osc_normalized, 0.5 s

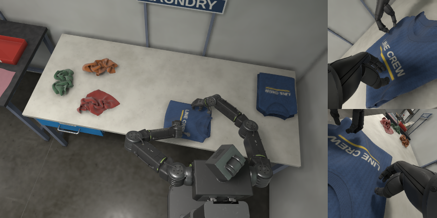R 617 38 859, 0 0 -100, 35 94 0, 24, tips 12 21 105, 18 58 106, 3 58 105, -11 58 102, -23 60 92. L 465 174 859, -1 0 -100, -100 10 1, 21, tips 13 -24 103, 18 -56 105, 3 -59 105, -10 -59 103, -23 -61 92. Base. Camera -200 304 2467, 45 -2 -89, 0 -100 2

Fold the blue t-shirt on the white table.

[-0.004, 0.001, -0.152, 0.000, 0.000, 0.000, 0.40, 0.000, 0.000, 0.000, 0.000, 0.000, 0.000, 0.000, 0.000, 0.000, 0.000, 0.000, 0.000, 0.000, 0.000, 0.000, -0.001, -0.001, -0.155, 0.000, 0.000, 0.000, 0.40, -0.004, 0.054, 0.016, 0.000, -0.029, 0.011, 0.000, 0.000, 0.000, 0.000, 0.000, 0.000, 0.000, 0.000, 0.000, 0.000, 0.000, 0.000]
